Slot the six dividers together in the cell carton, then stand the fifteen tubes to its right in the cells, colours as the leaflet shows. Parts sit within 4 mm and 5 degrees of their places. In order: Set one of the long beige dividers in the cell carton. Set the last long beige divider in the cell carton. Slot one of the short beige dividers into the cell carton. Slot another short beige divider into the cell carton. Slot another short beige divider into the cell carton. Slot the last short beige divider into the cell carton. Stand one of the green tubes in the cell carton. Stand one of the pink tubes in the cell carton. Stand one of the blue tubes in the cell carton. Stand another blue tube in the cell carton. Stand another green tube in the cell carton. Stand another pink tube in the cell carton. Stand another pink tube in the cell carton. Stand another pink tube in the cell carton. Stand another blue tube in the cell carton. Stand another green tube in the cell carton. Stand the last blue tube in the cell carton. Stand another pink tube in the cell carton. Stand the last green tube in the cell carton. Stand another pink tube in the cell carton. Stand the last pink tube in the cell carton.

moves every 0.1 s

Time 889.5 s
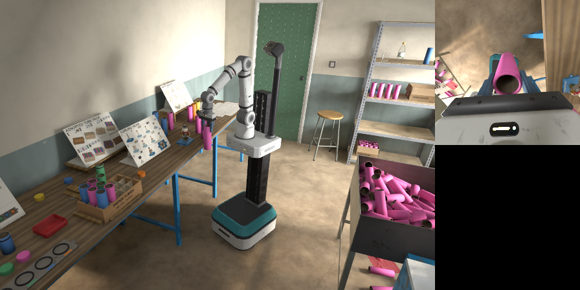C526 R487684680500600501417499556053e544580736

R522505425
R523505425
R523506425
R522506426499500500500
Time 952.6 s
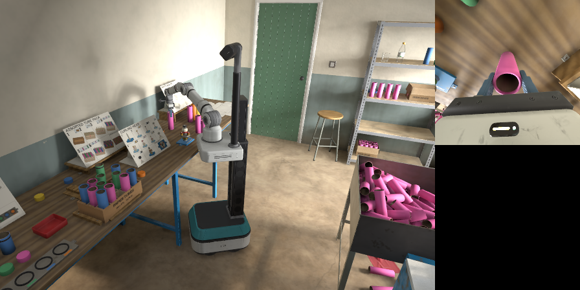C526 R388727882501600500463500593053e438644809

R500464500
R500449500
R500436500
R500433498
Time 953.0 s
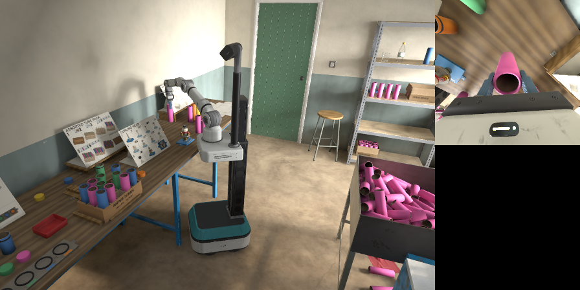C526 R388705882500600501463500593053e440637807

R499439492
R498448482
R495457465
R493462450
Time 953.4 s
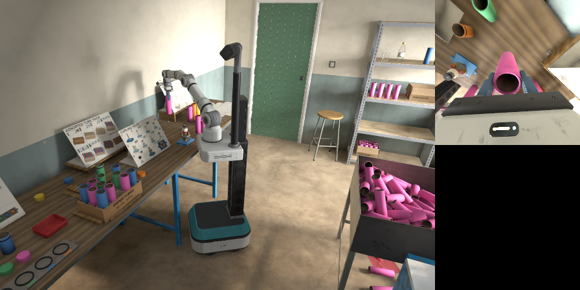C526 R387686874500600500463500593053e442625799

R492463441
R492463439
R492464439
R492464439
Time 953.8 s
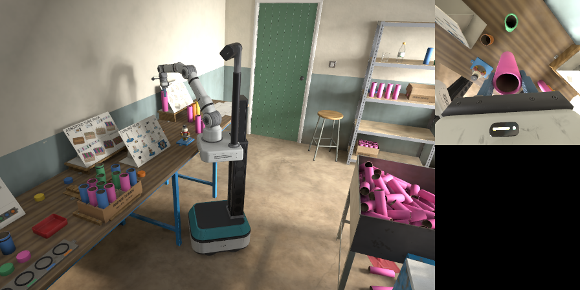C526 R384668845500600501463499593053e447604780

R492463439
R492463439
R491466438
R491470437
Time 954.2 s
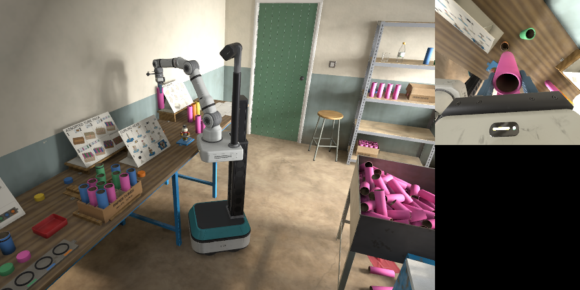C526 R381653819500600501463499593053e453593764

R491478435
R491486432
R490494430
R489499429
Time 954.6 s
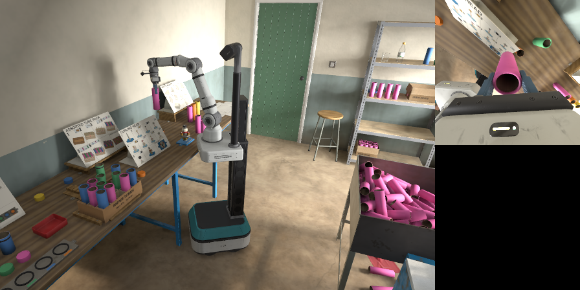C526 R377648789501600501463499593053e459586749

R489501429
R490500429
R490499428
R490500428
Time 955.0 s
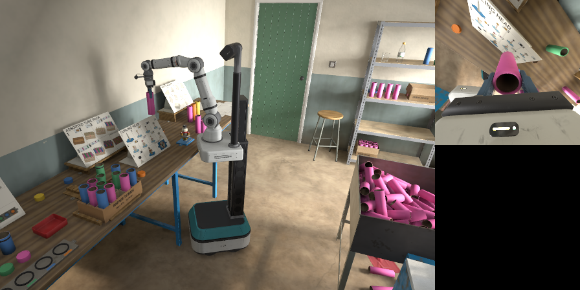C526 R374648759500600501463499593053e463584739

R490500429
R490500429
R489500428
R489501428
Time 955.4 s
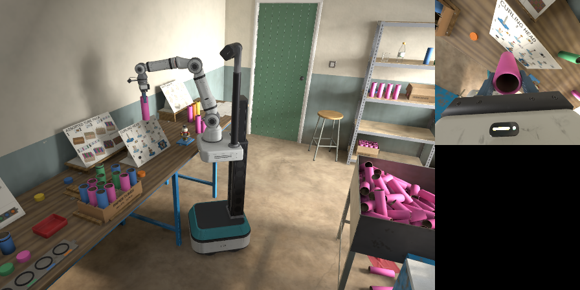C526 R370648729500600501463499593053e463584732

R489503428
R490505429
R490510429
R490514430
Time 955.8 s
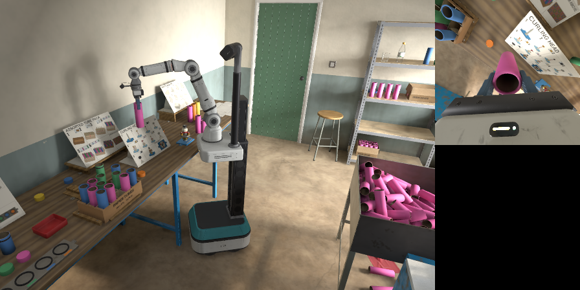C526 R367651702500600501463499593053e457586723

R489517430
R489518430
R490518429
R490518429
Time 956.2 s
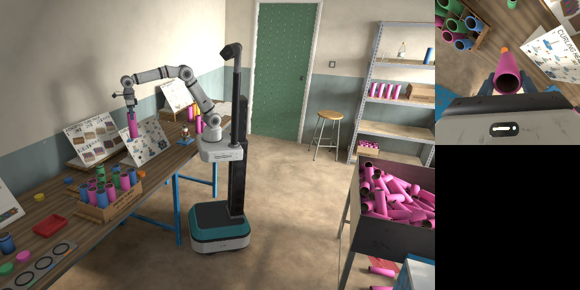C526 R363658669500600501463499593053e447592711

R490518430
R490518430
R490518429
R490518430
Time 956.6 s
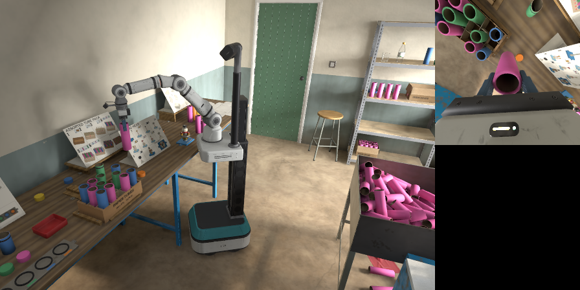C526 R359665639500600501463499593053e436605694

R491519436
R492521446
R494527463499500501500
R496532479
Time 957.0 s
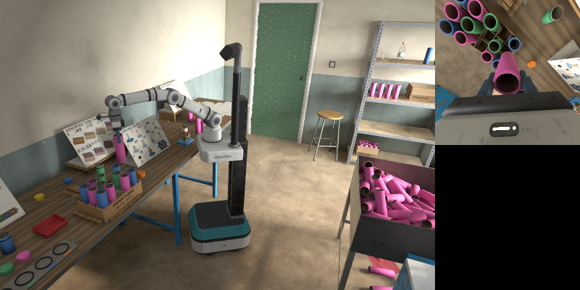C526 R357676619500600501463499593053e428623679

R499527492
R500518498
R500509500
R500503500
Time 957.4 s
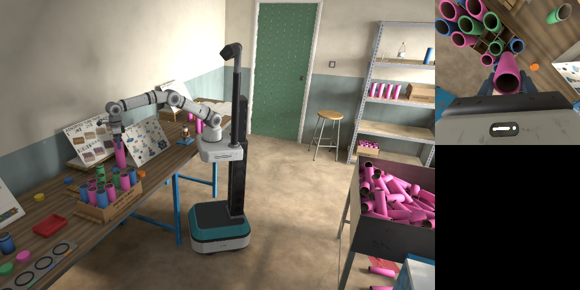C526 R357683618500600500463500593053e428625678

hold
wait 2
R501507500
R502518500
R502533500
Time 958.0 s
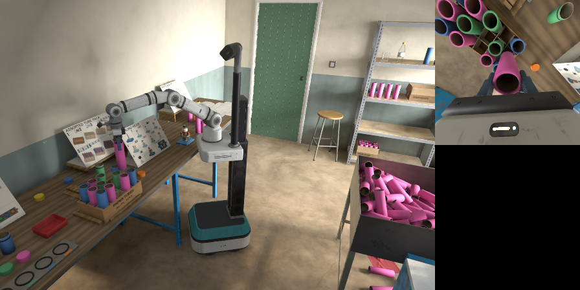C526 R357686618500600500463500593053e428625678

R501544501
R500544501
R500535501
R501524500500500500500
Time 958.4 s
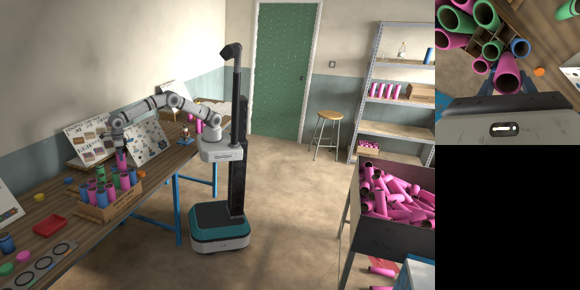C526 R357704618500600500463500593053e427627677

R501517500
R500513500
R500510500
R500506500
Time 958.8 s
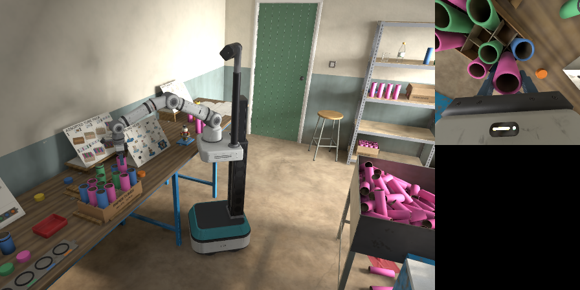C526 R357710618500600500463500593053e426629676

hold
hold
hold
hold
R501507501
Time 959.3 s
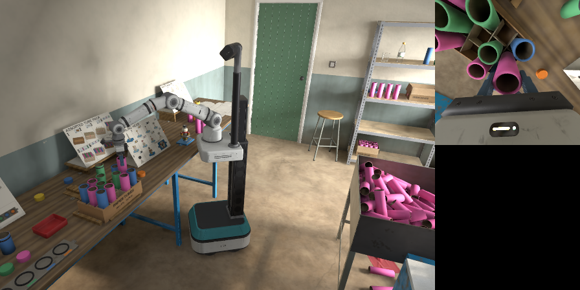C526 R357711618500600500463500593053e426629676

R501517501
R500529500
R500536500
R500533500
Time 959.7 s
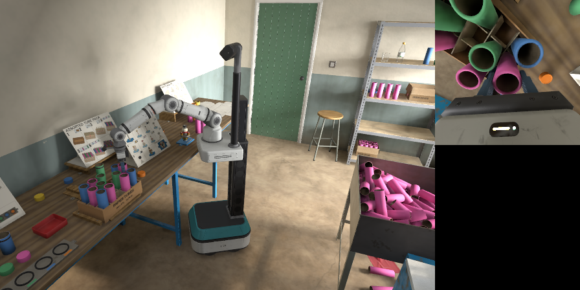C526 R357724618500600501463500593053e424633674

R500522500
R500511500
R501506500500500500513
hold
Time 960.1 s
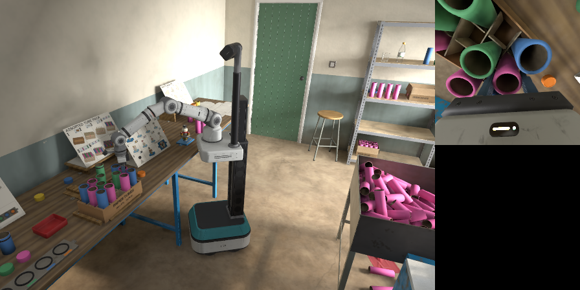C526 R357729618500600500463500593053e423636673

hold
hold
hold
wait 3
R500498500
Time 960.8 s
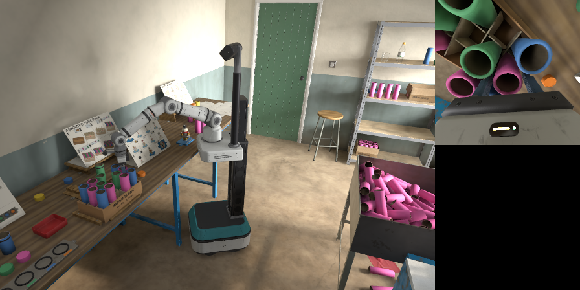C526 R357729618500600500463500593066e423636673

R500490500
R500479501500500500510
R500465504
R500456511
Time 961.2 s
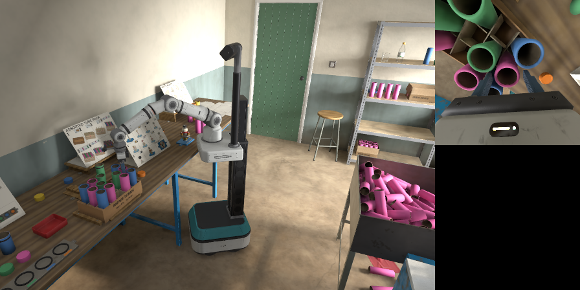C526 R357720618500600500463500593073e424632675

R500460527500502500500
R500468544500503500500
R499473560500504500500
R498474569501505500500
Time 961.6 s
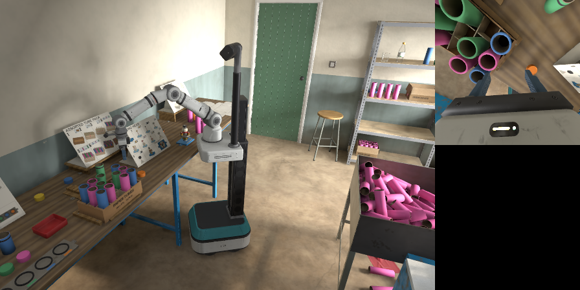C526 R357706636500600500467500594076e428617687

R499474573501506499500
R499474572500507499500
R499475572500507500500
R499476573501508500500
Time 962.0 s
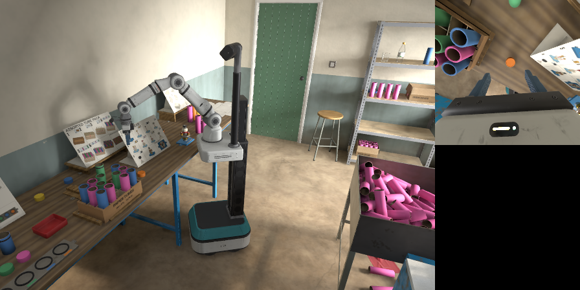C526 R356696663500600500475500597076e434603704

R499482575501509500500
R498489576501509499500
R498495576501509499500
R498498576501509500500
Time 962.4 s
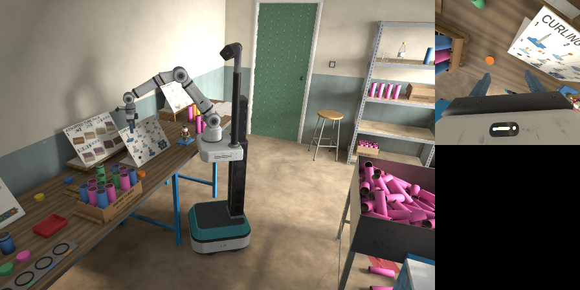C526 R355689695500600500487500599076e438596719

R499499577501509500500
R499500577500510500500
R498500577500510500500
R498500577501510500500
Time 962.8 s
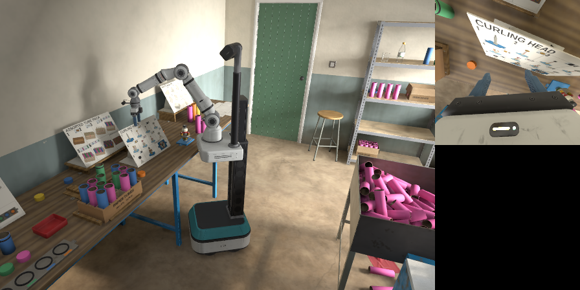C526 R354689732500600500503500600076e439594732

R498500577501510500500
R498501577501510500500
R498500577501510500500
R499500577501509500500
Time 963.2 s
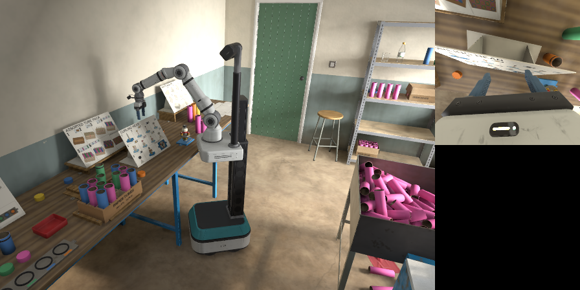C526 R353689765500600500518500598076e437597745

R499500577501509500500
R498501577501509500500
R498501577501508500500
R498501576500508500500
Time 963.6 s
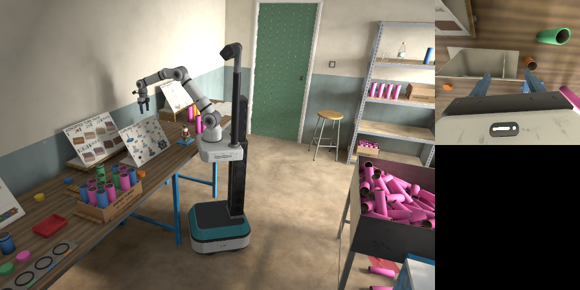C526 R352689798500600500531500595076e432604760

R499503574500507500500
R499508570501506500500
R499522563501505500500
R499537556501504500500
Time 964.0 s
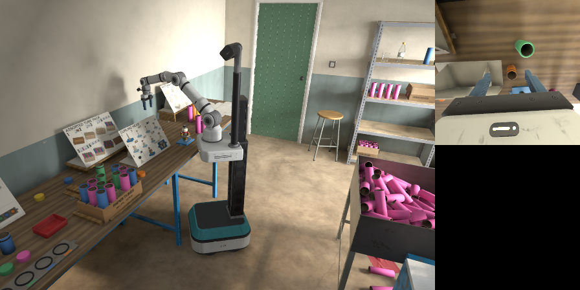C526 R351693827501600500540500592076e426618776

R499544546501503500500
R499543535501502501500
R499533521501501501500
R499521510
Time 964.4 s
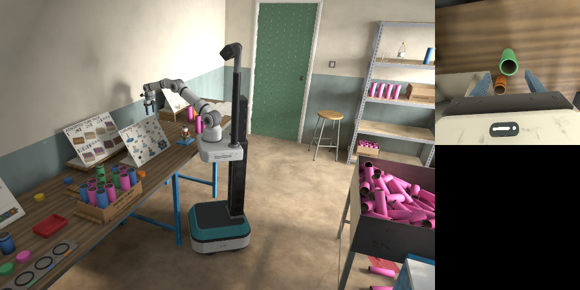C526 R351710843501600500543500591076e422633787

R499510503
hold
hold
hold
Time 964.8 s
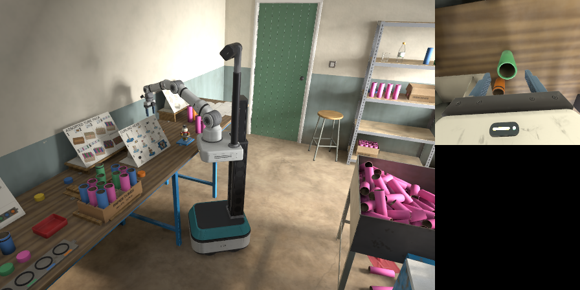C526 R351713844500600501543499591076e422635788

R501508499
R502518498500501500494
R502528498
R501533499
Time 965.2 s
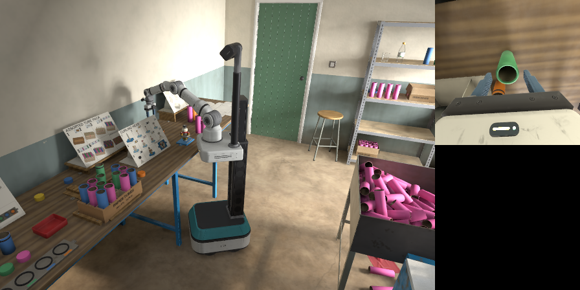C526 R351722843500600501543499590070e421636788

R500531500
R500522500500500500481
R501511500
hold
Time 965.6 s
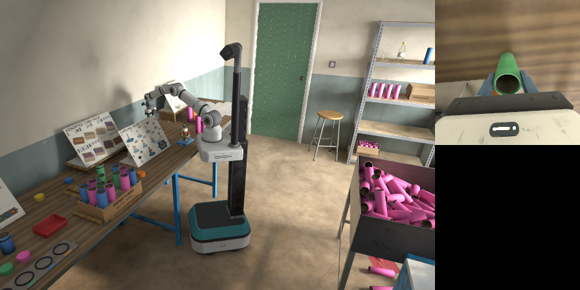C526 R351730844500600501543499590053e420640789

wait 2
R500500500500500500497
R500498500
R500492500
R500482500
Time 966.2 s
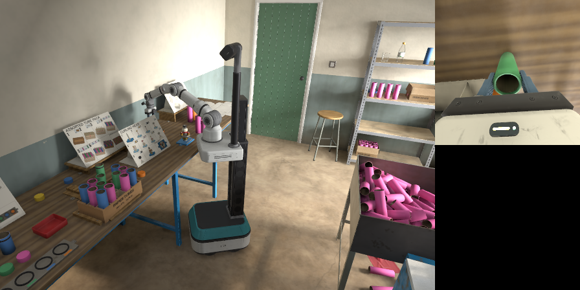C526 R351728844501600500543499590053e420640789

R500465500
R500449500
R500437500
R500432499
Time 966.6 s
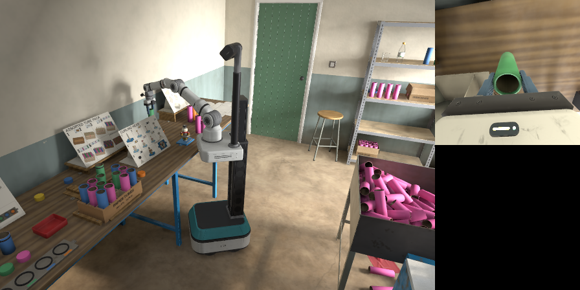C526 R351705844500600501543499590053e422632787

R499430493
R499431486
R499434479
R499436473
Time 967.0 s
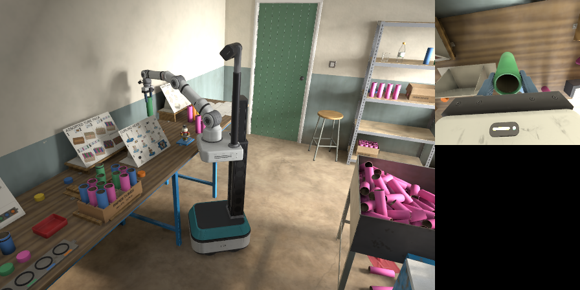C526 R351676837500600501543499590053e425624782

R499437471
R499439469
R498451468
R496466464
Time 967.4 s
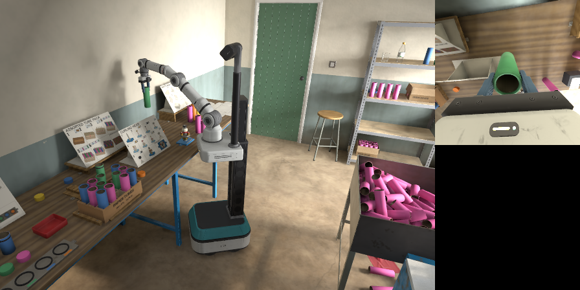C526 R350653823500600501544499590053e426618775

R493481453
R489492441
R483497434500499500500
R477499434
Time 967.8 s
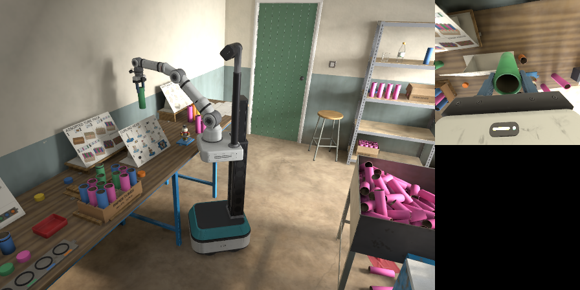C526 R345649798500600501543499590053e428608762

R471501436
R468501439
R470502447
R474504458
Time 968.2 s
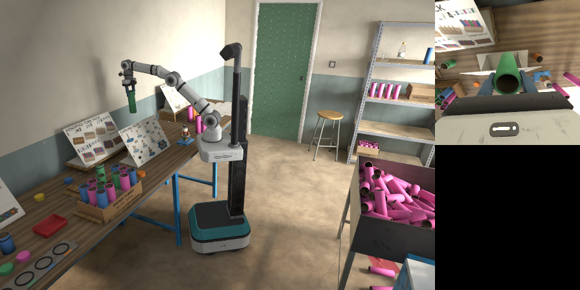C526 R334650775501600501543499590053e421611751

R482507472
R489508484
R496505494
hold
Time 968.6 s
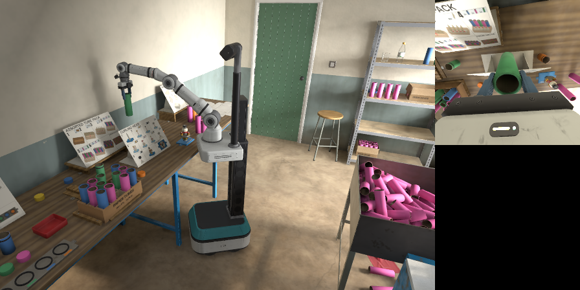C526 R328653767501600501543499590053e416616748

hold
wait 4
R501499500
hold
hold
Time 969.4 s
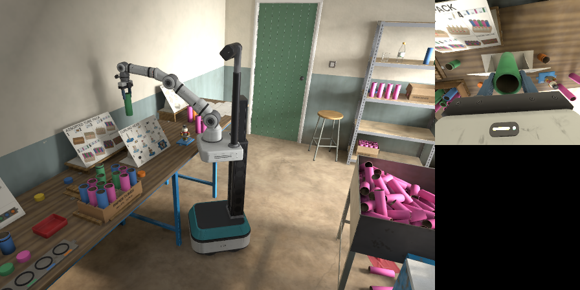C526 R329652767500600501543499590053e417615748

hold
B499500502
B497500508
B494500519
B491500532
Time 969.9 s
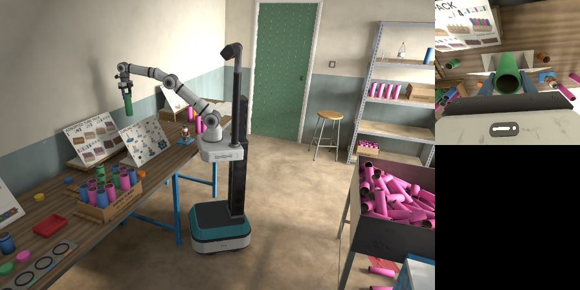C526 R329653766500600501542499591053e418615747

R501499499 B488500544
R500500498 B485501555
B482501568
R501499499 B480502580
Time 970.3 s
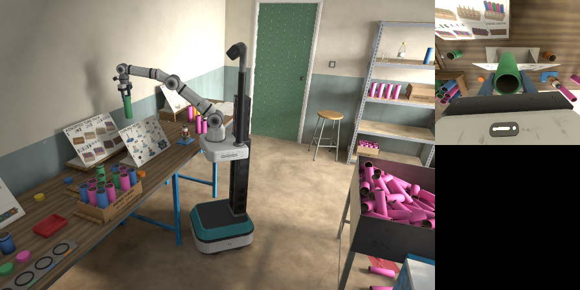C526 R333653749500600501532499595053e423615741

R501499499 B478503591
B477504603
R500500499 B475504616
B474505627
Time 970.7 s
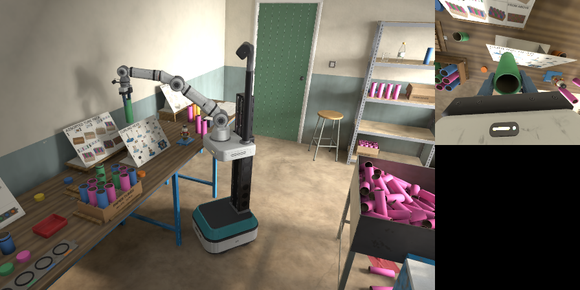C526 R342652725500600501516499599053e432615731

R500500498 B472505635
B473507639
R501500500 B474509638
B474509640
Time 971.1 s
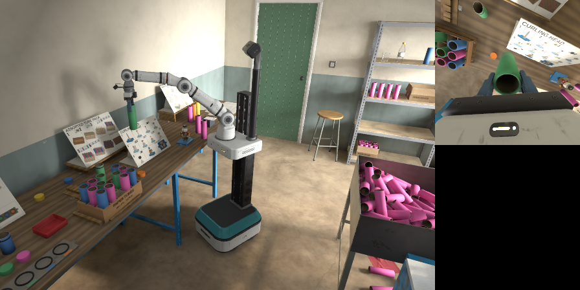C526 R359652693500600501494499600053e445615719

R500500500 B473508644
B478513635
B478514628
R499502498 B477512623
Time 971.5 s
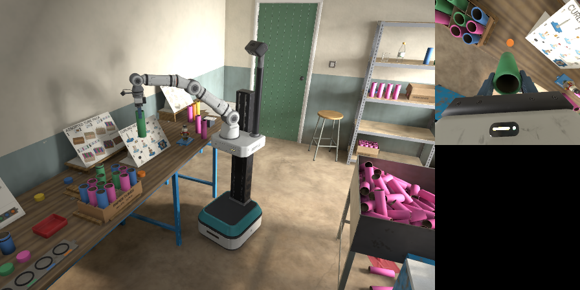C526 R382653661500600501471499596053e460615708

B479514615
B482519599
R500502496 B483519592
R498500502 B485519584
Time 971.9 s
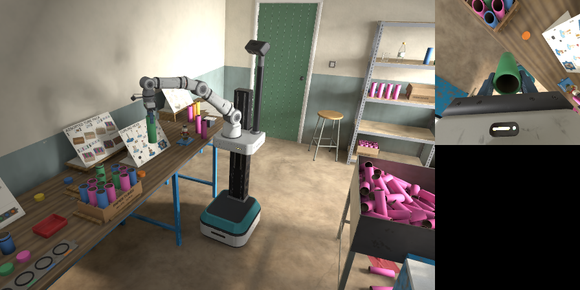C526 R401653645500600501457499590053e472615702

B489522567
B492524551
R500501499 B496524535
R498500502 B501525522
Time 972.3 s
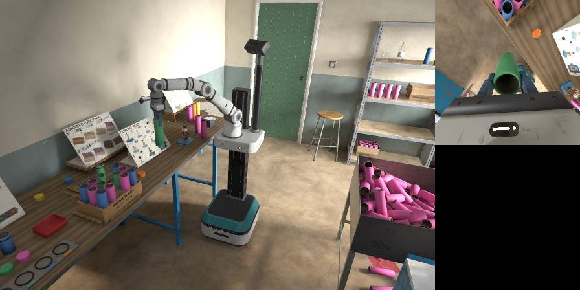C526 R415653633499600501446499584053e478615698

B508526510
R500500499 B515526496
B521525482
R497500502 B527525473
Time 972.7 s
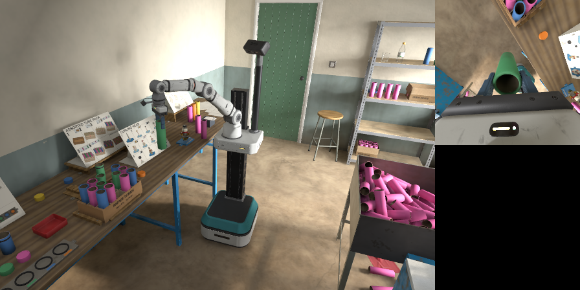C526 R420652624499600501442499582053e479615690

B532524467
B536523460
R499501500 B539522454
B543520450
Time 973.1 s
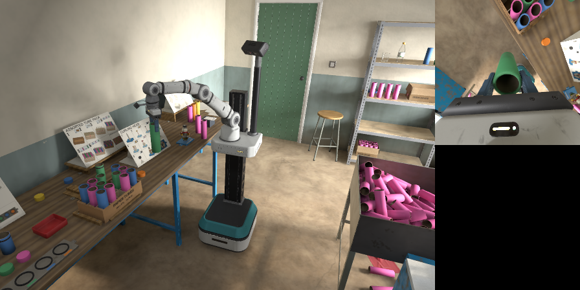C526 R413652613499600501443499582053e473615678

B546518447
B548516445
B548515444
R500499501 B548513443
